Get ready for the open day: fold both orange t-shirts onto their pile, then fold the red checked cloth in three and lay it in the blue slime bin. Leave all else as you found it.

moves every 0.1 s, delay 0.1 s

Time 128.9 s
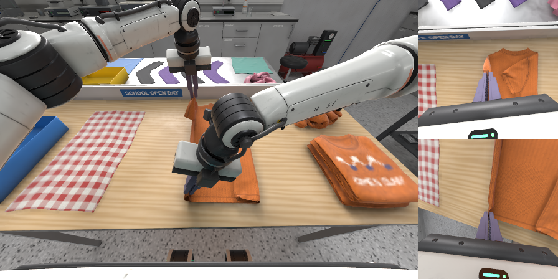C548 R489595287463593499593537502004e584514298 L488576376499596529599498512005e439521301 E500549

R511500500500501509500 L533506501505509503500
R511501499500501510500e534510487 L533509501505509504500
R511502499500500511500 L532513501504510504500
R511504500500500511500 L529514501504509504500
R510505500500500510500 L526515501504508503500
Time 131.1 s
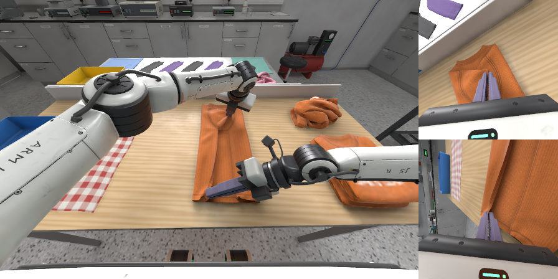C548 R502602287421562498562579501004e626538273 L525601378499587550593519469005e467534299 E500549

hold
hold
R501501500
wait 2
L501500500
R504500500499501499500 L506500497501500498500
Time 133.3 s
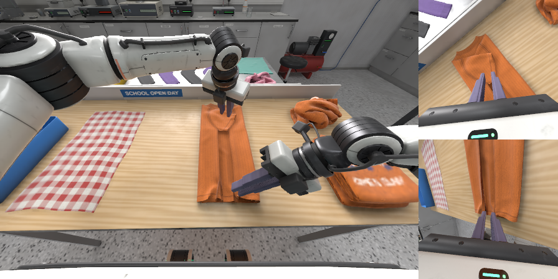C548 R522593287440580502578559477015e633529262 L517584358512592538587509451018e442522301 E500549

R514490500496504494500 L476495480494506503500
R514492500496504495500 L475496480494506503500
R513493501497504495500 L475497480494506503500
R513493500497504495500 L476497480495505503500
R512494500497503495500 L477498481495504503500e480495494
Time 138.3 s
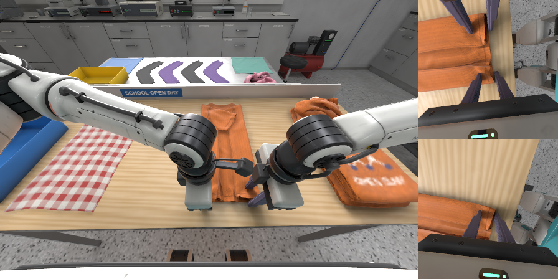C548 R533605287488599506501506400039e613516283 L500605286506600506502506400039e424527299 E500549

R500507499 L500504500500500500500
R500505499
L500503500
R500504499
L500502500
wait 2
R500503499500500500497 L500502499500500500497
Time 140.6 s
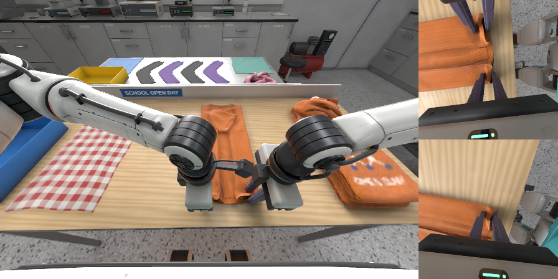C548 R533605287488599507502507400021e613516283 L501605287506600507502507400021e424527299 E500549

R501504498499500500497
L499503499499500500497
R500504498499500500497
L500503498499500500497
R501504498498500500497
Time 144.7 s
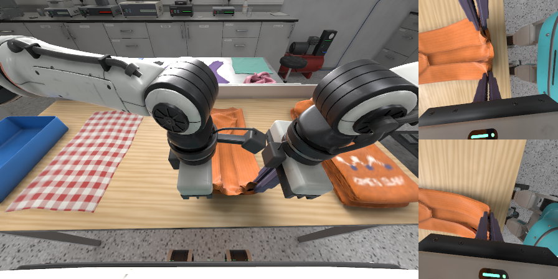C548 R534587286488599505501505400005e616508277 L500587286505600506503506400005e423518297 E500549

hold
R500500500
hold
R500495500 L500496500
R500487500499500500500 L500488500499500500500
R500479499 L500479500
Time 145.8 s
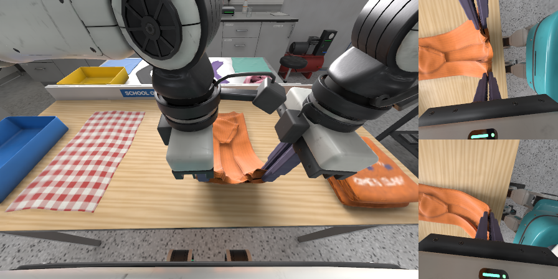C548 R534569286487599502501503400005e617503273 L500569286505600503502503400005e423511295 E500549

R500466499 L499466499498500500500
R501468500499500500500e497489494 L500469499
R501472499499500500500e496489494 L500473500499500500500
R500477499499500500500e496491497 L500477500499500500500
R500485500e497495499 L500484500
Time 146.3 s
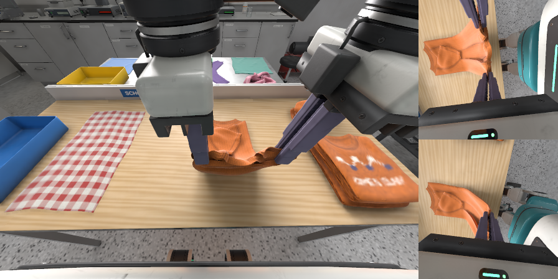C548 R535551286487599500502501400005e616497270 L500551285506600500502500400005e423503292 E500549

Re498497499 L500493500
R500499500
hold
hold
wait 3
R501503506499500500500 L500503506
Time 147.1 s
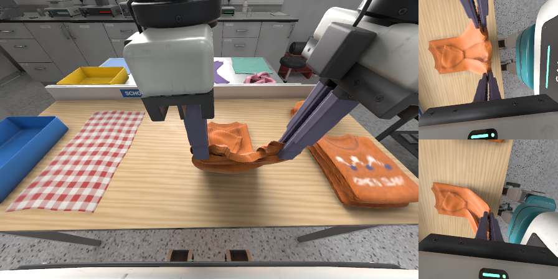C548 R535549286487599500502500400005e615495269 L500549285506600500502500400005e424501292 E500549

R501506513 L501506512
R502508517 L501508516499500500500
R502508517 L501508518
R501508519500500500500 L501509520
R501509522 L501509521500501500500
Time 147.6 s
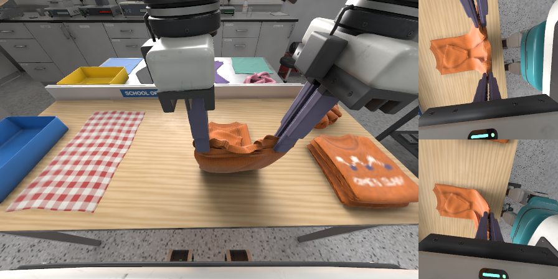C548 R535552292487599499502499400005e615498272 L500552292506600499502499400005e424504293 E500549

R502509524499500499500 L501510523499501500500
R502510525 L501510525
R502510527 L501510527e503506503
R502509528500499500500 L501509528500500500500e504504502
R502510529e493504509 L502510529499500500500
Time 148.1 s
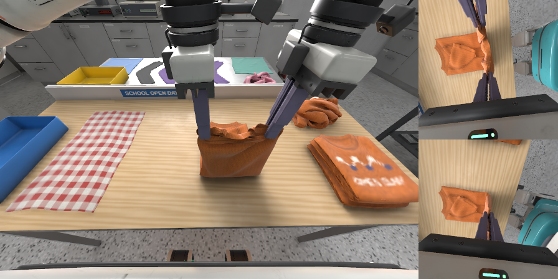C548 R536557306488599497502497400005e612501277 L500557305505600497501497400005e425509295 E500549

R502511530500500500500e491503510 L501511530
R502512531499500500500 L501512531500500500500
R501513531 L501514531500500500500
R501515531500500500500 L501515531500500500500
R501516531500500500500 L500515531499500500500
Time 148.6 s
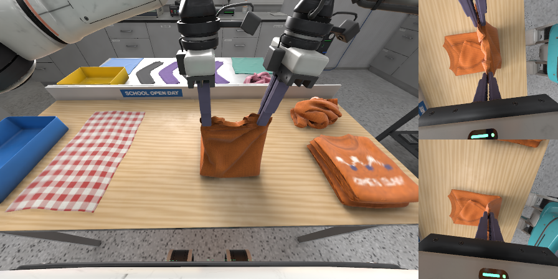C548 R537563322488599495503495400005e606505284 L501564322505600495501495400005e430514298 E500549

R501517530499500500500 L500517530
R500518529 L500518529500500500500
R500519527500500500500 L501518526
R501519524500500500500 L501519524500500500500
R501520521499500500500 L500521521499500500500
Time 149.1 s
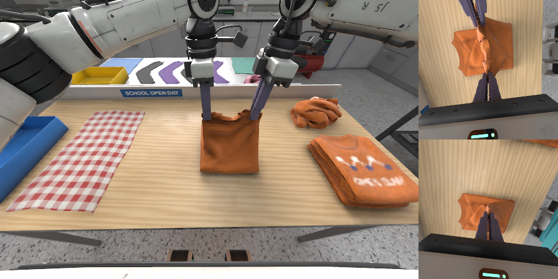C548 R537573339488599493503493400005e599511291 L501573338505600493501493400005e437520300 E500549

R500521519 L500521519
R500522517 L501522517500500500500e512508501
R500522516500500500500e489509507 L500522516500500500500
R500522514499500500500 L500521514
R500521512 L500521513499500500500
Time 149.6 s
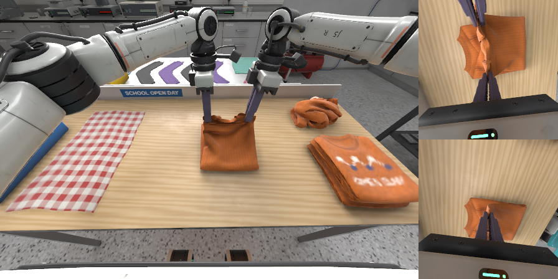C548 R537585349488599491503491400005e592517297 L501585348505599491501491400005e445525301 E500549

R501520511 L500520511
R501519509500500500500 L501519509
R500517507 L500517507
R500515506 L500515506500500500500
R500509504500500500500 L500509503
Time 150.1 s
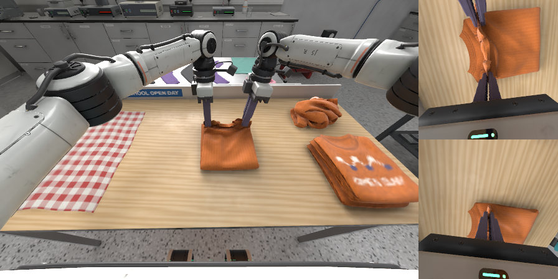C548 R537596355488599489503490401005e587524299 L501596354505599490501490401005e451532302 E500549

hold
hold
hold
hold
hold
R500499500
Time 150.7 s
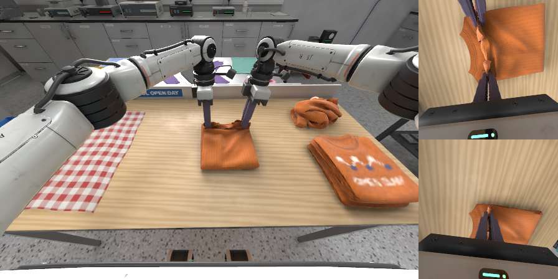C548 R537598356488599489503490401005e586525300 L501598355505599490501490401005e452533301 E500549

hold
hold
hold
R500502502501500500500 L499502502501500500500
R500505504502500500500 L498504504502499500500
R500506504503500500500 L498506504503499500500
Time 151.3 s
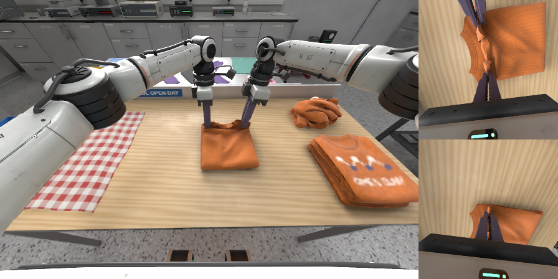C548 R537599356488599491503491400005e586525300 L501599355505599491501491400005e452533302 E500549

R500505504503500500500 L498505504503500500500
R500503502 L498503503
hold
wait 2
R500500501500500500515 L500500500500500500515
hold
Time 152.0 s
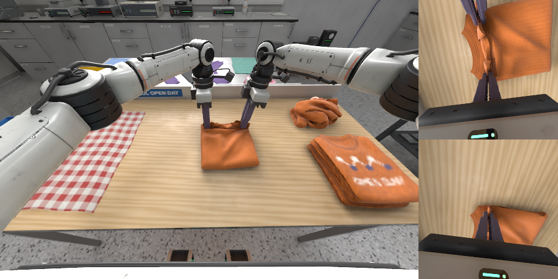C548 R537600357488599494503494400005e587526300 L500601357505600494502494400005e450534302 E500549

hold
hold
hold
hold
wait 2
R500501501502501500500 L500500502502500500500
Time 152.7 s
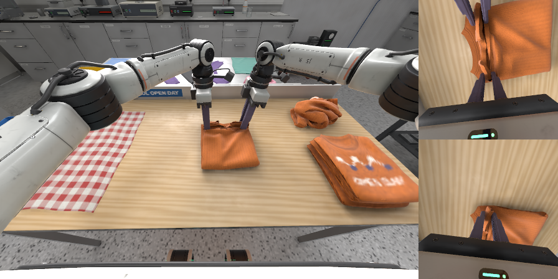C548 R537600358488599494503494400020e587526300 L500601357505600494502494400020e450534302 E500549

R500501504503501500500 L499501506504500500500
R501501507504501500500 L499502510506499500500
R500501509506500500500 L499502514508499500500
R500501511507500500500 L499501516509500500500
R500501514507501500500 L499500518510500500500
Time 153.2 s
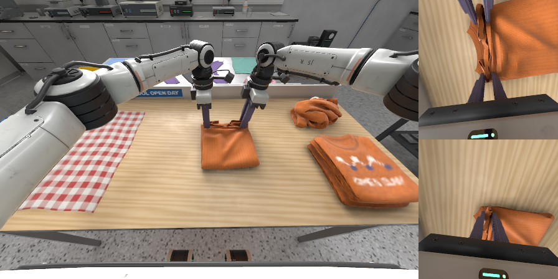C548 R537601360488599500502501400020e588525299 L499601361505600503503503400020e447534302 E500549

R500501515507502500500 L499500517510499500500e492495500
R500501515508501500500 L499499513510498500500
R501500514509501500500 L498494507507497499500
R500500510509501500500 L495487502502495498500
R500497506506498500500 L492482499499493498500
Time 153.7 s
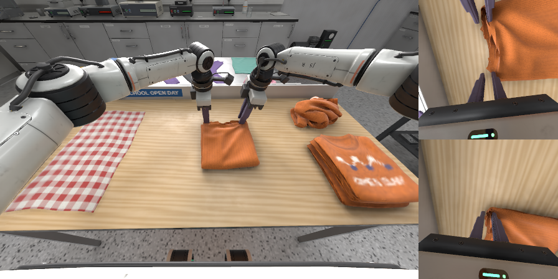C548 R537601368488598515500515401020e590525299 L499600368505598520505520402020e442532302 E500549

R502492502502494499500 L491482497498493498500
R503487499500491498500 L490484496498493498500
R503484498499491498500 L490487493498493498500
R502483498499491499500 L491489491498493498500
R501485497499491499500 L490491489497493498500
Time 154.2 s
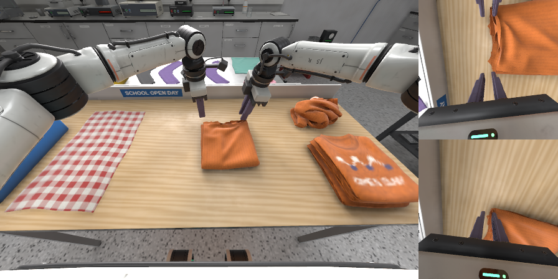C548 R538596369488598518511520403020e592523298 L494591366506598519519517403020e436527301 E500549

R501488496499492498500e499490498 L491492487497493498500
R500489496500493498500e499491499 L491493486498494498500
R499490495500493499500 L491494485498495498500
R500491495499494499500 L492496485498495499500
R500492496499494499500 L493497487499495499500
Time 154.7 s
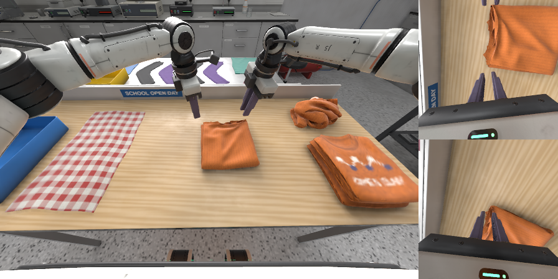C548 R538589367488598516527519405020e592519297 L489587359508598516532512406020e426526300 E500549

R500493495499495499500 L494498488499496499500
R500495496500497499500 L495500491
L498500496499499500500
hold
hold
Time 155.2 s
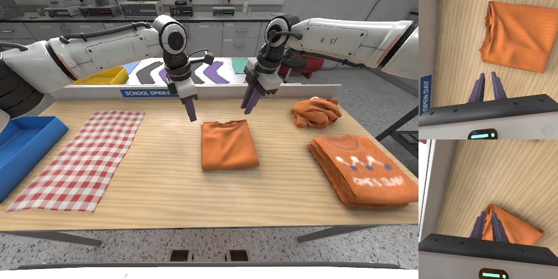C548 R538586365488598515534518408020e593518296 L486586354508598515538511408020e421525298 E500549

hold
R497500499499497500540 L500500493499497500540e497495498
R494500498499493499540 L500501486499494499540
R492501497500491499540 L501500483500492499540
R491501496500491499540 L502500481499491500540
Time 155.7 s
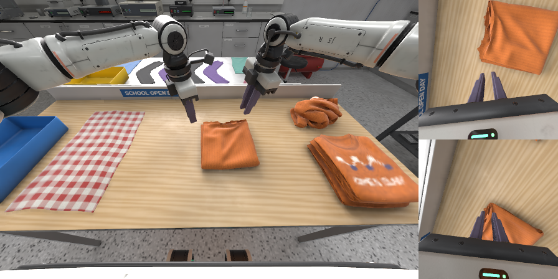C548 R537586365488598513539516409020e591518297 L486586351508599514542510410020e419524297 E500549

R491501496500490498540 L503500479499490500540
R490501497500489498540 L504500478499489499540
R489501497499488498540 L505501478498488499540
R490502496499487498538 L506501477498487499540
R490503496499486498500 L508501477498487499538
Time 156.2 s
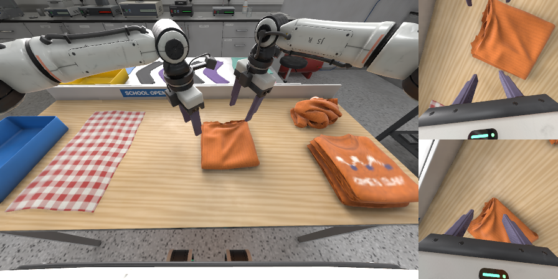C548 R532586363489599510557515419096e587518298 L488586339506599515559508420074e416523296 E500549

R489502496500486498500 L509501478498486500500
R490503496500486498500 L510502480498486500500e506493501
R491504496499485498500 L511503481498486499500e506494501
R491504498499484498500 L513503483498485499500e510498503
R491504498499484498500 L516503485498485499500
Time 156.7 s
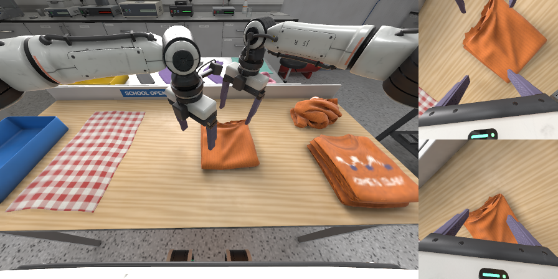C548 R526588360491599506578511438113e582520300 L493587328504599513579505439112e419521297 E500549

R493505498499485497500 L522503486499485499500
R494506499500485497500 L526505487499485499500
R494507499500485498500 L527506489498485499500
R495508499499486498500 L526506490498486499500
R495509499499487498500 L525507492499487499500
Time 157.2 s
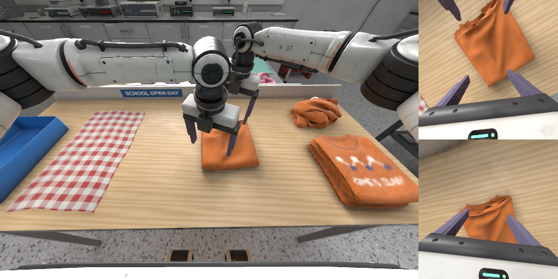C548 R522592359494600502593506464113e576522302 L506590320501599511593503464112e431521300 E500549

R496510499500487498500 L522508493499487499500
R497510499500488498500 L518508495499488499500
R497510500500489498500 L514509496499489499500
R497509500500489498500 L510511497499490499500e509502500
R498509500500490499500 L508513498500491499500
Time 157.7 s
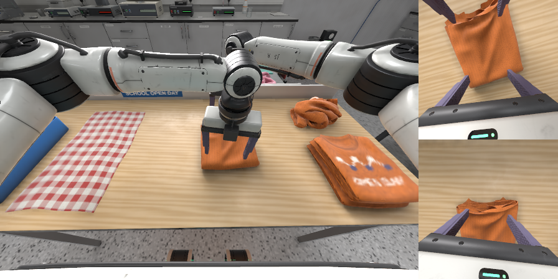C548 R520597359498600500599502487113e572525303 L517594317500600509599501488112e442524301 E500549

R499508500499492499500 L506514499500492499500
R499507500499493499500 L505513499499493499500
L502508500
L500502500500499500500
R500500500501500500500 L500500500
